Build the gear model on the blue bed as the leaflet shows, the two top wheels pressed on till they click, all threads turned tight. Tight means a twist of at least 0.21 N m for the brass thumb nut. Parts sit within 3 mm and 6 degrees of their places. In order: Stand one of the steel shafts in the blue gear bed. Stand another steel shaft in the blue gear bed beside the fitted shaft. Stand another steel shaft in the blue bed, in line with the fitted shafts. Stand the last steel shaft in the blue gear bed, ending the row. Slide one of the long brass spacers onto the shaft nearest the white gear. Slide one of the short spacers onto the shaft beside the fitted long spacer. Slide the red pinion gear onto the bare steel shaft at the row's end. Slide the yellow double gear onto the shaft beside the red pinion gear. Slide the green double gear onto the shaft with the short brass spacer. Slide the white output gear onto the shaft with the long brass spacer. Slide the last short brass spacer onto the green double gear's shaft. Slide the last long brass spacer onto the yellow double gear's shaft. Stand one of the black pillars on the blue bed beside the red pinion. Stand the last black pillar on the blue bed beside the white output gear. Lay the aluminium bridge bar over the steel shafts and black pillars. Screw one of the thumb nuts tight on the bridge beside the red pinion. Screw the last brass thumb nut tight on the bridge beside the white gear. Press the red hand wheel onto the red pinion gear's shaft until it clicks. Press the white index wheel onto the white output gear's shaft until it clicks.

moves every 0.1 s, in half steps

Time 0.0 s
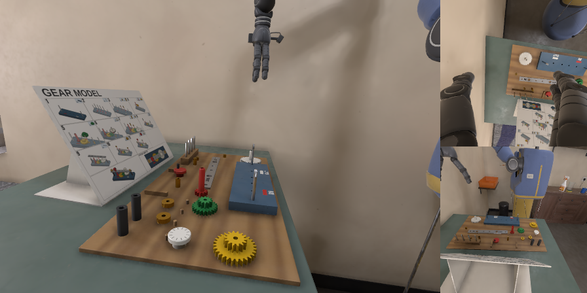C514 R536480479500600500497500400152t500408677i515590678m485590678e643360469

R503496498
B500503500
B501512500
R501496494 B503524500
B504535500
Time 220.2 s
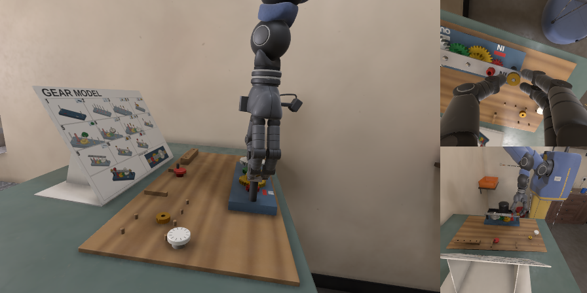C514 R524539367500600500520500402027t500474677i515524678m485524678e600395420

R502496496500404500500
R502498499500402500500
R502498499500402500500e499492496
R500496497502402499500
R502496496502402499500
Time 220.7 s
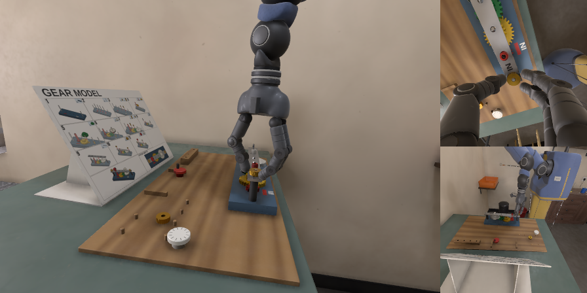C514 R524539367500600501589500455027t500474677i515524678m485524678e598391418

R503496498500404500500
R502498499500404500500
R502498499501402502500
R500498497500402500500t500502500i500498500m500498500
R503496498500420500500t500506500i500495500m500494500
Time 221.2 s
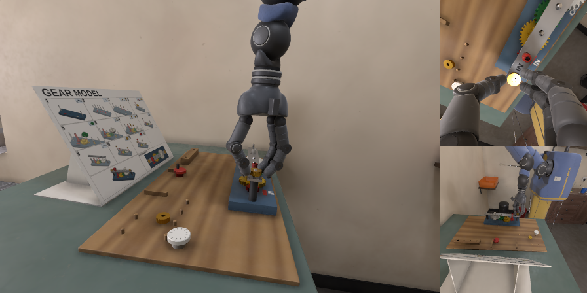C514 R524539367500600500591500541025t500475677i515523678m485523678e598389416

R502496499500446500500e499494496
R502496499501470502500t500501500i500495500m500494500
Ri500494500m500494500
R503498498500498500500i500498500m500499500
Rt500506498i500498499m500498499
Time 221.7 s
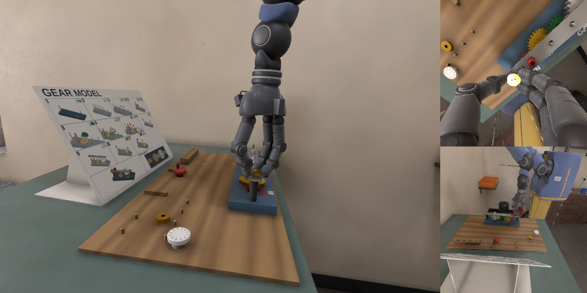C514 R524539367500600500581500558020t500476677i515518679m485518679e598388415

Rt500509497i500498498m500498498
R502498496500512500500
R503496498500528500500i500497499m500497499
R503496498500554500500i500496499m500496499
R503496498500580500500t500508498m500495499
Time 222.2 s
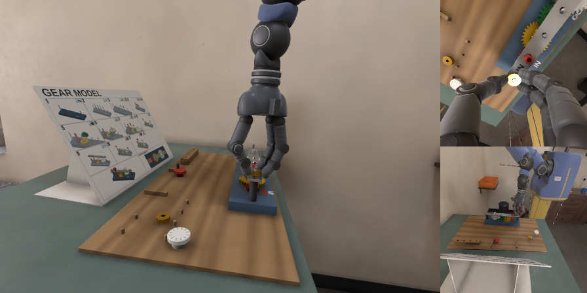C514 R524539367500600500595500533018t500478677i515518678m485518678e598388416

R503496498500594500500t500509497i500495498m500495498
R503496498500598500500
R503496498500598500500
R502496496498598501500i500496499e507514510
R502496496498600501500
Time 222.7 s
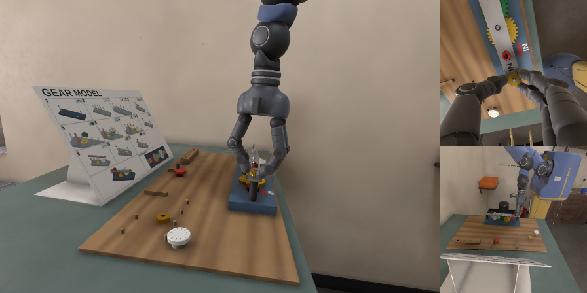C514 R524539367500600500585500447017t500478677i515518678m485517678e599392418

R504496495500600500500
R504496495500598500500
R502496496500598500500
R502496496500600500500
R502496496498600501500
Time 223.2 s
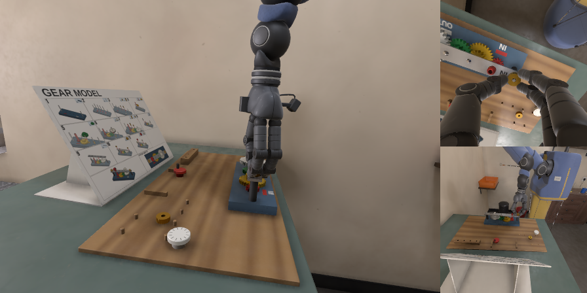C514 R524539367500600500510500400017t500478677i515517678m485517678e600395420

R502496496498598501500
R502496496500598500500e503512508
R501496494500600500500
R501496494498600501500
R501496494498598501500
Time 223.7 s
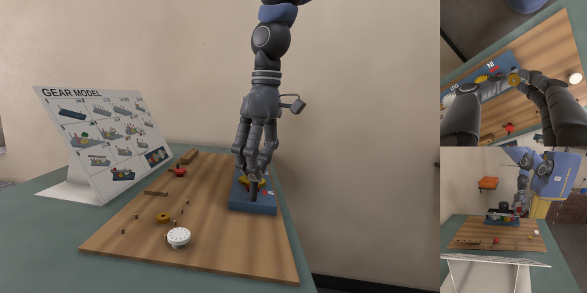C514 R524539367500600500428500431017t500478677i515517678m485517678e601398422

R499496496500598500500
R499496496500600500500
R499494496500600503500e507514507
R500494497500598503500
R500496497498580501500
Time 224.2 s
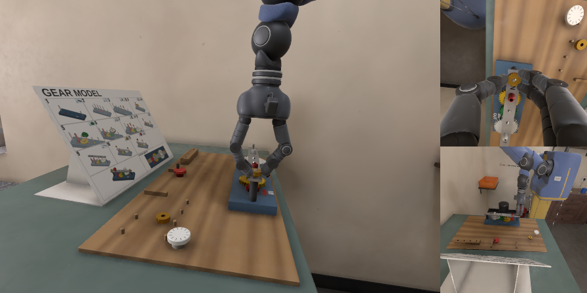C514 R524539367500600500401500512017t500478677i515517678m485517678e601400423

R500496497500556500500t500508498m500496499
R500494497500522500500t500503499i500498499m500498499
R499496496501486502500t500499500i500501500m500501500
R500496497501450502500t500498500i500502500m500502500
R500496497500420500500t500497500i500503500m500503500
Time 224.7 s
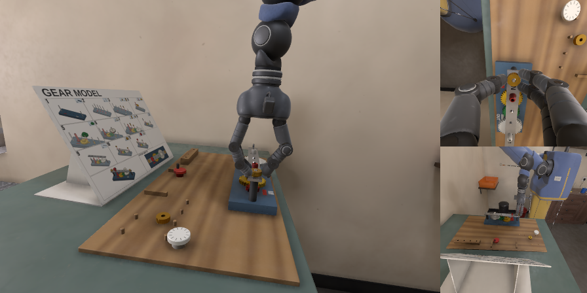C514 R524539367499600500400499504021t500475677i515519678m485519678e601401423

R500496497502406499500t500497500i500504500m500504500
R502496499502402499500
R502496499500402500500m500502500
R502498499500402500500t500501499i500503500m500502500e502492496
R502498499502404499500i500502500
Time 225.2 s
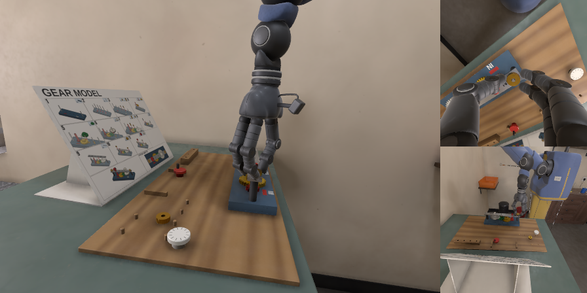C514 R524539367500600500435500424027t500474677i515523678m485523678e601398422

R500496497502404499500
R502496496500402500500
R503498498500402500500
R502498499500402500500
R500496497502402499500
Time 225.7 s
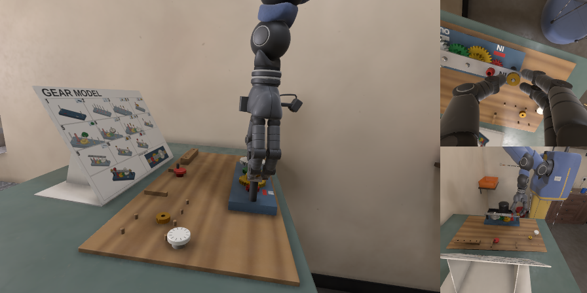C514 R524539367500600500520500402027t500474676i515524678m485524678e600395420

R500496497503404500500
R503496498501404502500e504492495
R503498498500402500500
R502496499500402500500
R502496499502402499500
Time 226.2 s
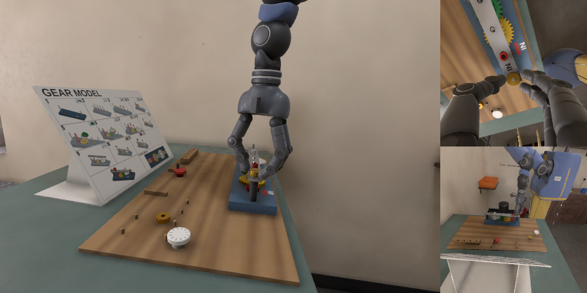C514 R524539367500600500589500455027t500474676i515524678m485524678e599392418

R500498497502402499500
R500498497500402500500
R500498497500404500500
R503496498500404500500t500501500i500498500m500499500
R503496498500420500500t500505500i500495500m500495500e498492494
